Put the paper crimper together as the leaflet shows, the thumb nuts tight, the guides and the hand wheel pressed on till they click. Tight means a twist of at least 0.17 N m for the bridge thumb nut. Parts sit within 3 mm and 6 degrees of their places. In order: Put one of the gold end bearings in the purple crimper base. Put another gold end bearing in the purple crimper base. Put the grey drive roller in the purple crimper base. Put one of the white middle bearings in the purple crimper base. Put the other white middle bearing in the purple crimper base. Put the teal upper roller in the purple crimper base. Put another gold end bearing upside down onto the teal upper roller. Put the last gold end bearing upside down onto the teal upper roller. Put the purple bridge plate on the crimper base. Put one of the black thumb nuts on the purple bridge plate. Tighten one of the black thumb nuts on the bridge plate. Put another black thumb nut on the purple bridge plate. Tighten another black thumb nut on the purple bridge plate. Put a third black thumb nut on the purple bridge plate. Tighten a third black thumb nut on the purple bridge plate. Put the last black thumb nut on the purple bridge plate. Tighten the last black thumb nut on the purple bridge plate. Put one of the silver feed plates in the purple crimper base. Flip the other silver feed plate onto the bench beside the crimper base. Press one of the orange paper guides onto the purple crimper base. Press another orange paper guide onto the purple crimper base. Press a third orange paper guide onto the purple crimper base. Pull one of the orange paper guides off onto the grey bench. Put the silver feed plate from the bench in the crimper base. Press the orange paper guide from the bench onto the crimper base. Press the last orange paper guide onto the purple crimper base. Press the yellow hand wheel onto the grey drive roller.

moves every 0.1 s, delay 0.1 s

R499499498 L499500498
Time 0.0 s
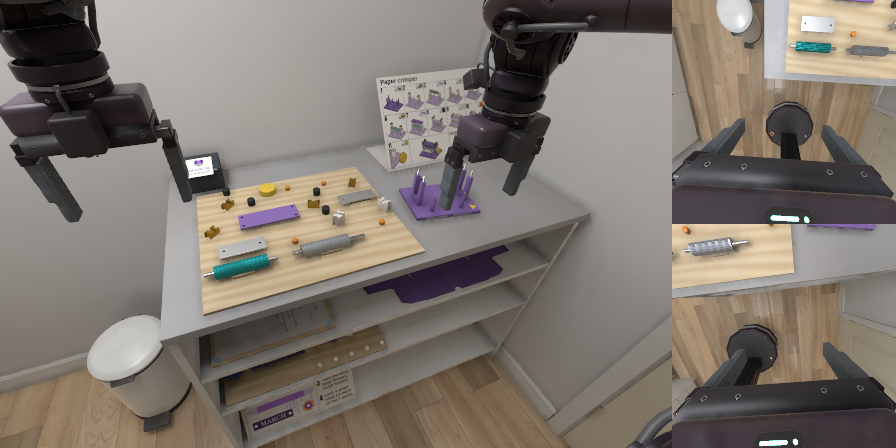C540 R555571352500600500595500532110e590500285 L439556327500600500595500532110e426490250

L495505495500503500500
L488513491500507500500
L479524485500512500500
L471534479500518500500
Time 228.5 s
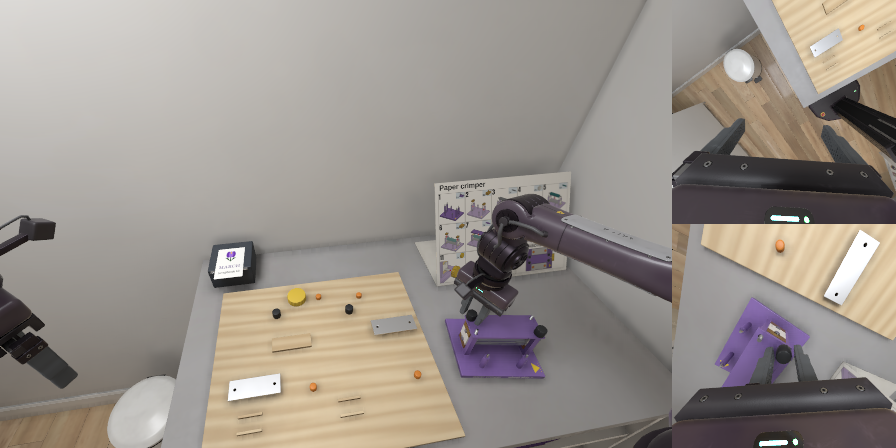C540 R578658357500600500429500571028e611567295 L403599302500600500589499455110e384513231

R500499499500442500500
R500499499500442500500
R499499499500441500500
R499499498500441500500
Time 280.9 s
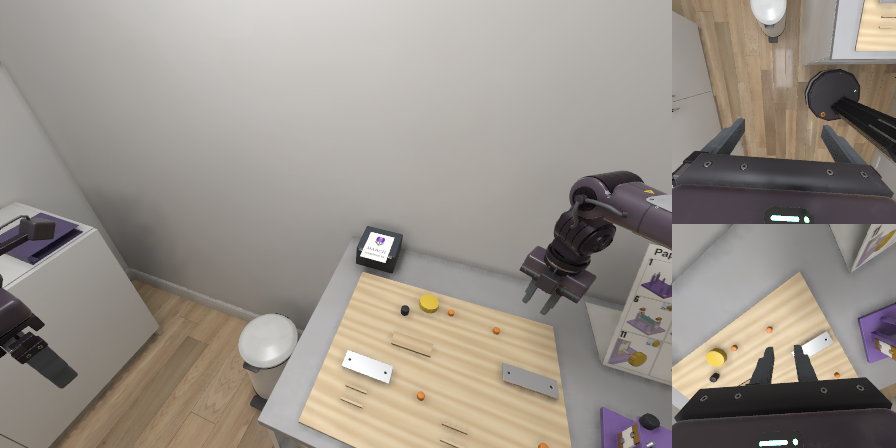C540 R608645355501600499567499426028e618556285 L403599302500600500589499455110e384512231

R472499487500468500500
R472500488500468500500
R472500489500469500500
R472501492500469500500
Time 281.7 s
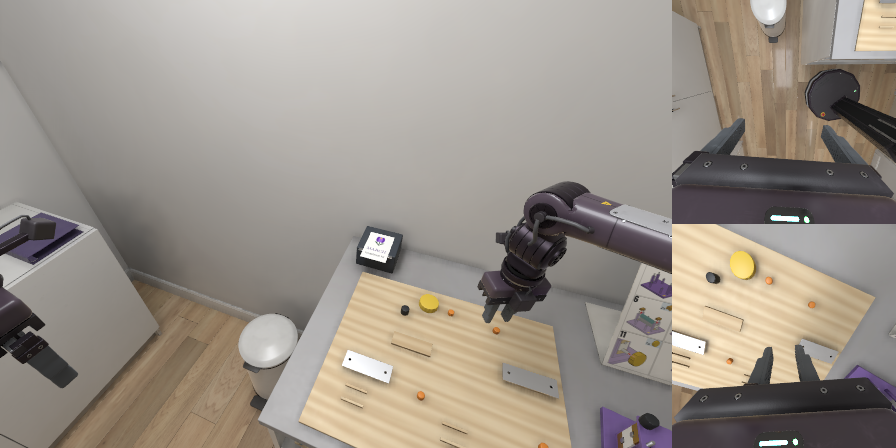C540 R584647349500600500599500514031e617557287 L403599302500600500589499455110e385512231

R480506506500469500500e490499518
R481506508500469500500e487501519
R481506510500468500503e486502520
R482508510500468500500
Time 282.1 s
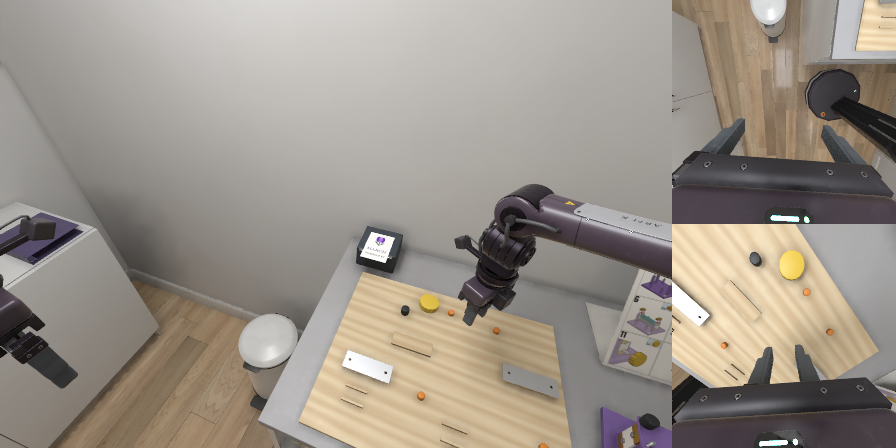C540 R574650352500600500581500558031e613558294 L403599302500600500589499455110e385512231

R481508513501469500500
R481510514500469500500
R481510515500468500500
R481510516500468500500
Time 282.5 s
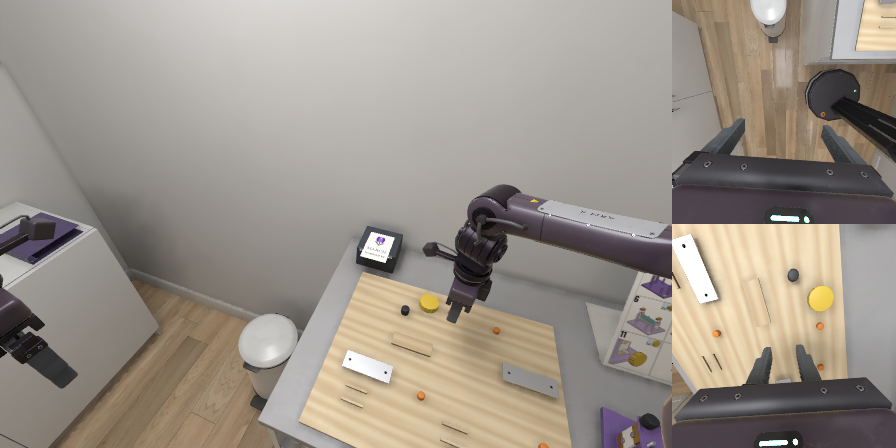C540 R566654358500600500544500590034e607559302 L403599302500600500589500455110e385512231

R481511517500469500500
R481511517501469500500
R482511517501468500500
R482510517500468500500e470502521
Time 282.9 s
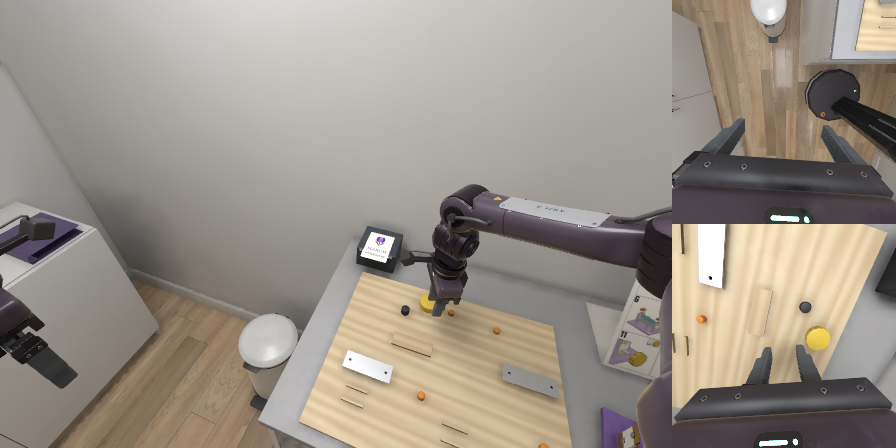C540 R558660365500600500497500600034e597561310 L403599302500600500589499455110e385512231

R481510517500469500500e469501519
R482511517501469500500
R485514515501471500500
R490518509501482500500
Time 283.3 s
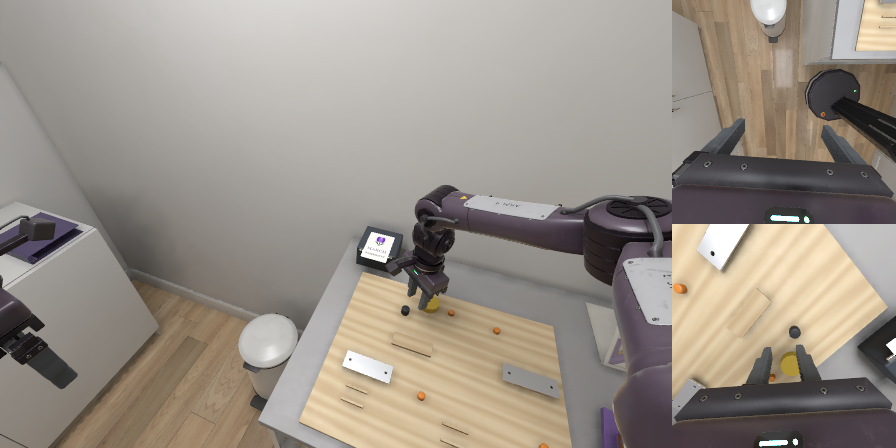C540 R550665374500600500451500587034e586562317 L404599302500600500589499455110e385512231

R495521502
R499514499
hold
R501499499
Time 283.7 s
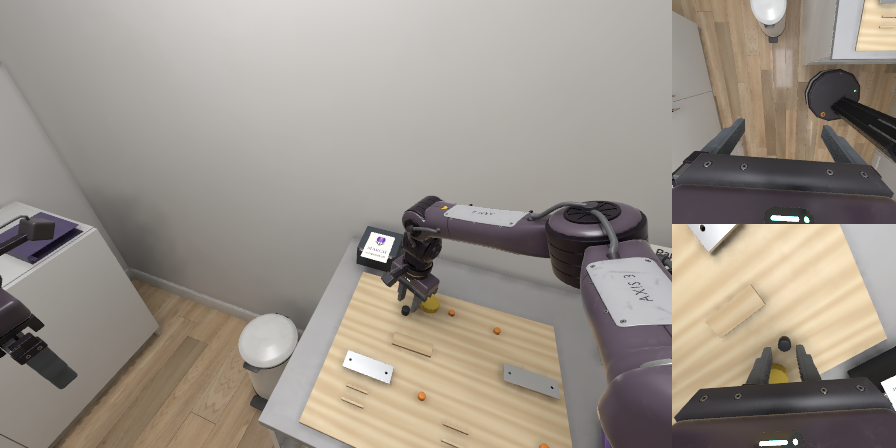C540 R547673376500600500438500578034e579566320 L404599302500600500589499455110e385512230

R501499499500500500500
hold
hold
hold
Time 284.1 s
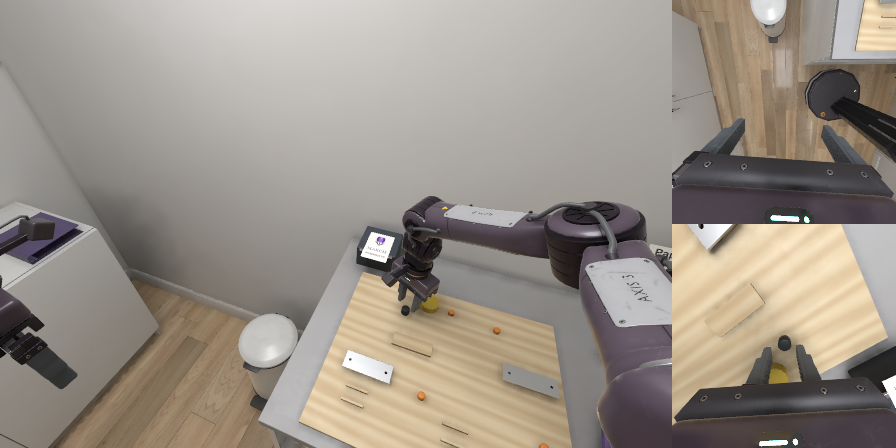C540 R547673377500600500438500578034e579566320 L404599302500600500589499455110e385512231

hold
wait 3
R500507499
R499515499500500501500
R499518498
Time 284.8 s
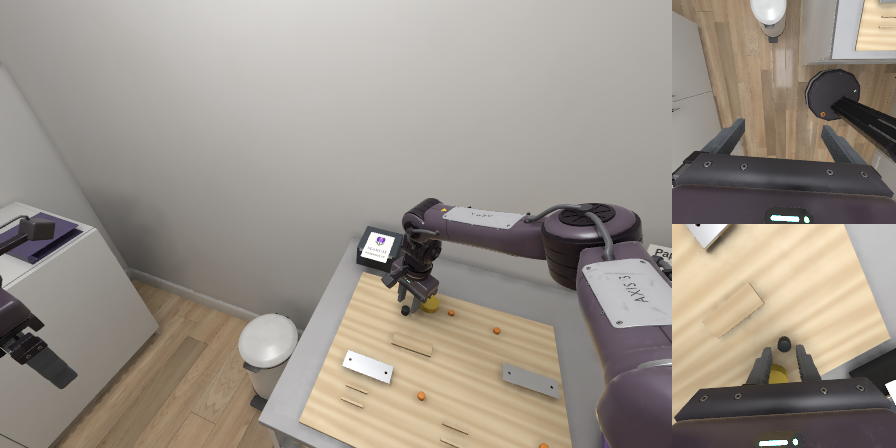C540 R547675377500600500438500578034e579567320 L404599302500600500589499455110e385512231

R500515499
R500508498
R500502498
hold
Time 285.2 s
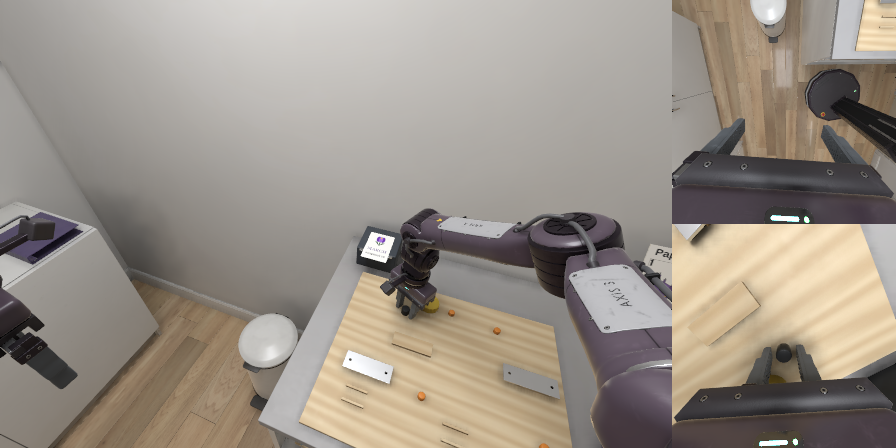C540 R547681376499600500438500578034e576571320 L404599302500600500589499455110e385512230

R501499499500500500478
hold
hold
R500499498
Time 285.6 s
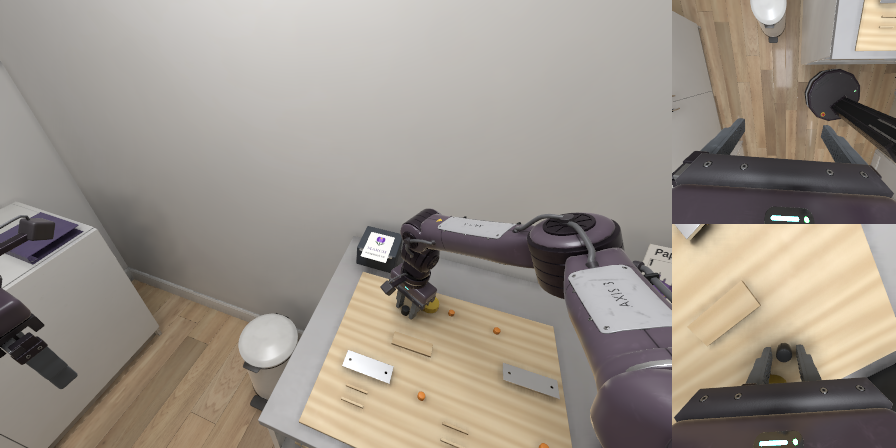C540 R547681377499600500438500578034e576571320 L404599302500600500589499455110e385512231

hold
hold
hold
hold
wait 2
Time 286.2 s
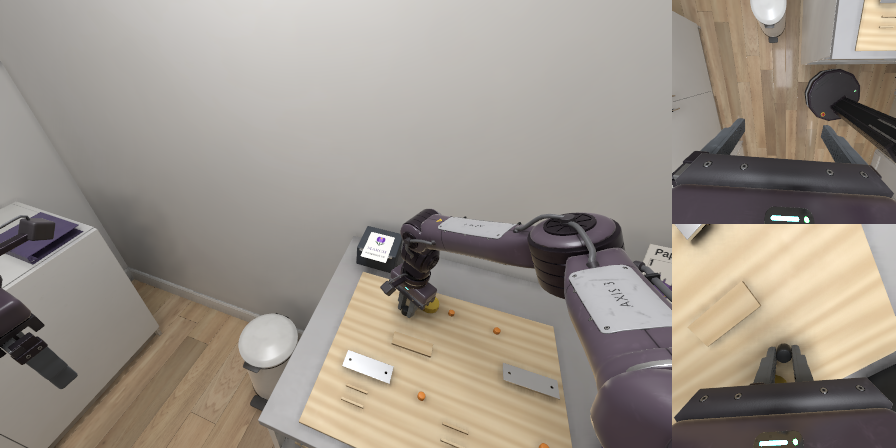C540 R547681376499600500438500578021e576571320 L404599302500600500589499455110e385512231

R500487499
R500474499
R500460499
R501452498
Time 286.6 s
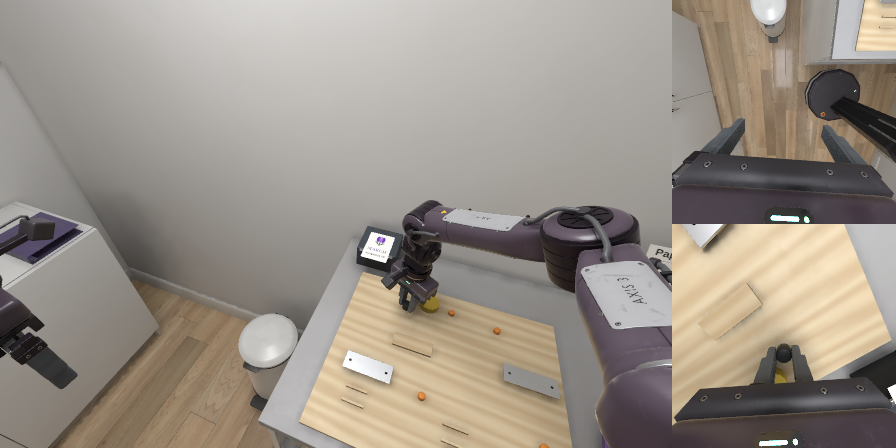C540 R547673376499600500438500578021e579568320 L404599302500600500589499455110e385512230

R501448498e509475500
R500451498e506476499
R500461499
R500474499
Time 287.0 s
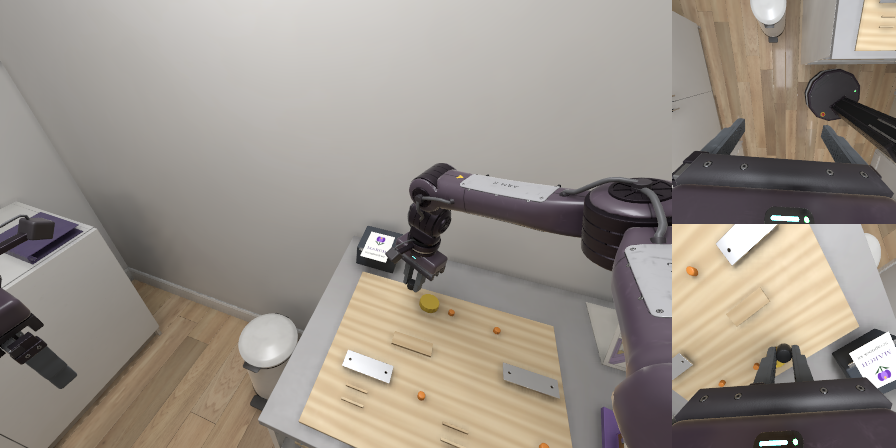C540 R547652377499600500438499578021e585557318 L404599302500600500589499455110e385512231

R500487498
R500496498
hold
hold
hold
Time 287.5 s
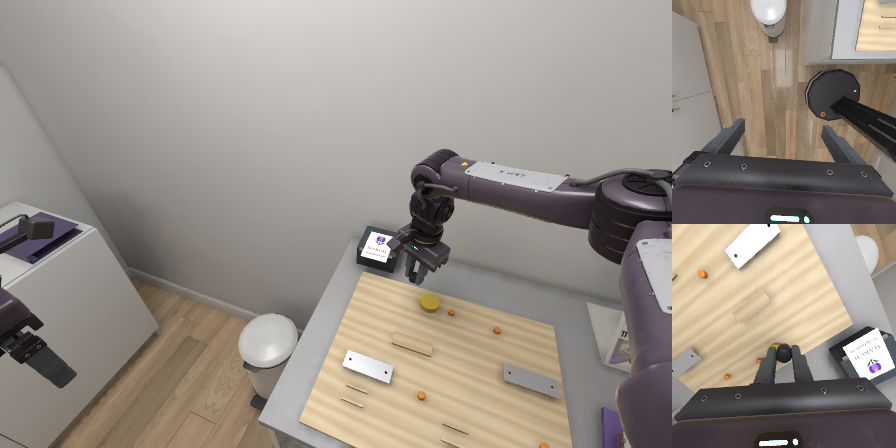C540 R547647376499600500438500578021e586554318 L404599302500600500589499455110e385512230

B497495496
B492486489
B485476481
B479467475
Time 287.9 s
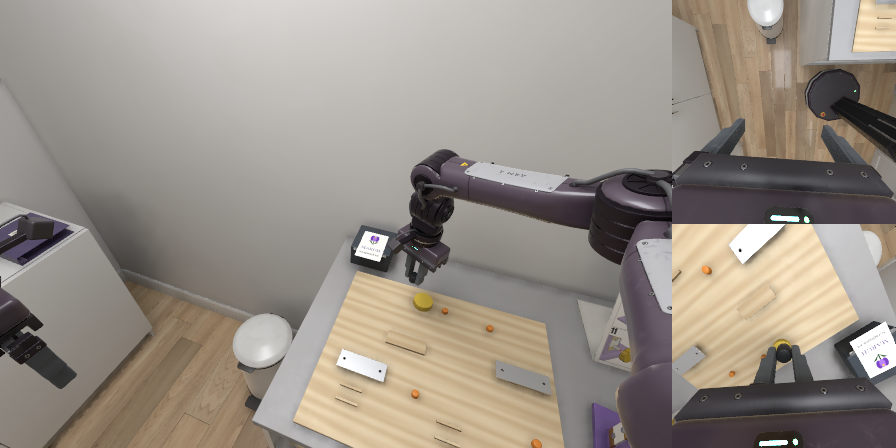C540 R548647376500600500438500578021e587554318 L404600302501600500589499455110e386512229

B474459468
B471453463
B468449460
B466447458
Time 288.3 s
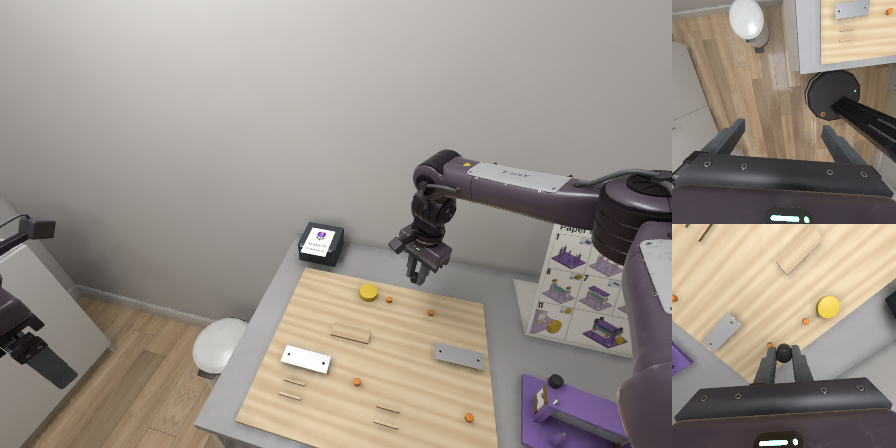C540 R547647376499600500438500578021e582554319 L404599301500600500589500455110e382512229

B465446457
B466447457
B467450460
B470454463
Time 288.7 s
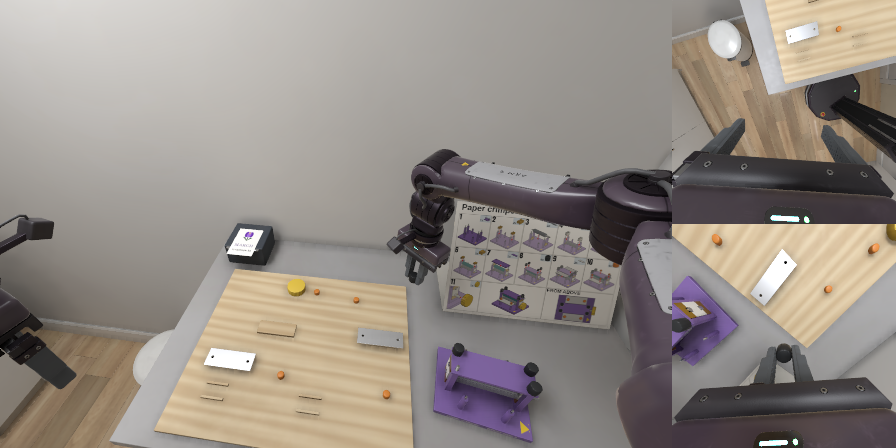C540 R547647376499600500438500578021e581554319 L404599302500600500589499455110e381512229

B474460468
B480467474
B485476481
B491485488
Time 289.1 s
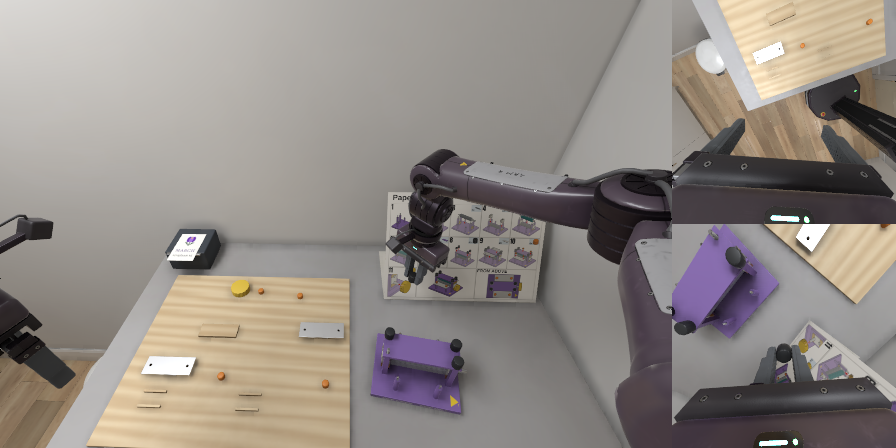C540 R546647377499600500438499578021e581554319 L402598302500600500589500455110e381512230

R497499499500500499500
hold
hold
hold
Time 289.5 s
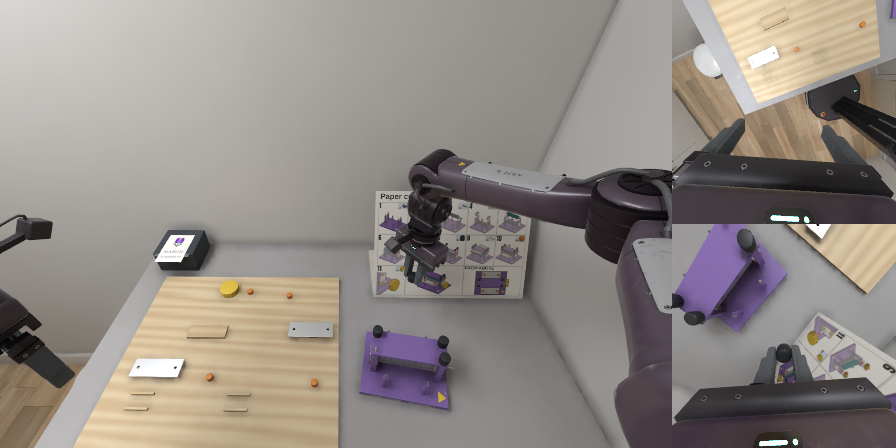C540 R546647377500600500438500578021e585554318 L403599302501600500589499455110e385512231

hold
hold
hold
hold
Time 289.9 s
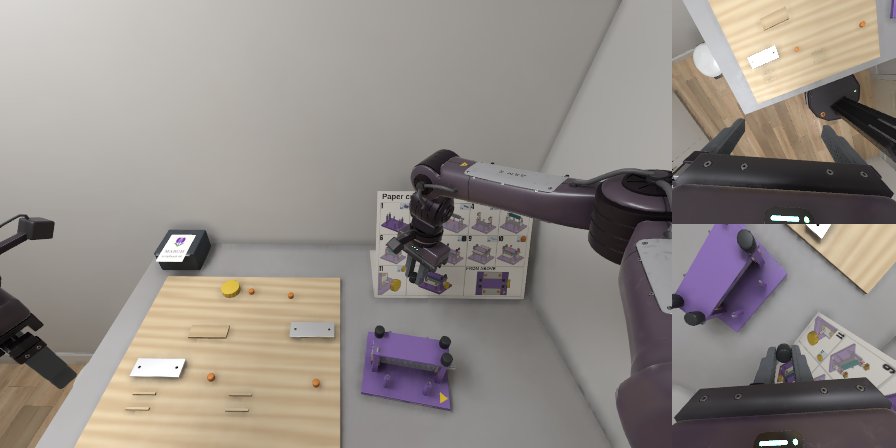C540 R547647376500600500438500578021e586554318 L404599302500600500589500455110e385512230

hold
hold
R498493496500495500500
R497489492500488500500e500487500
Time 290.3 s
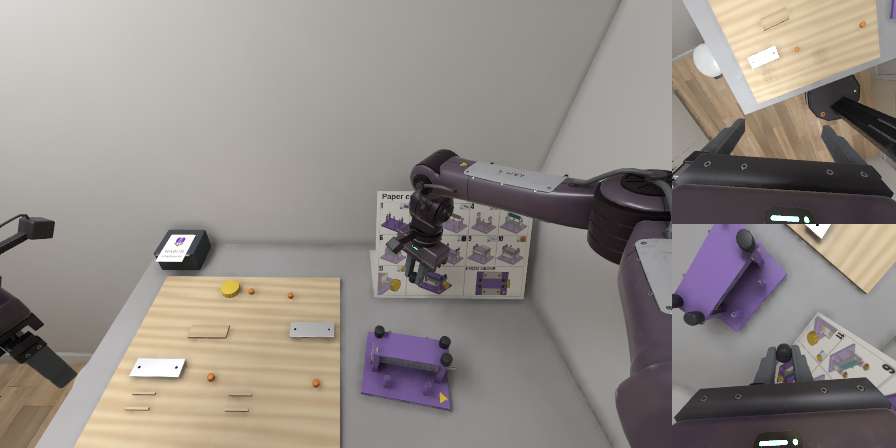C540 R547647376500600500437500578021e586554318 L404599302500600500589499455110e385512230

R495491489500479500500
R493495487500472500500
R492499486500469500500
R492500486500468500500
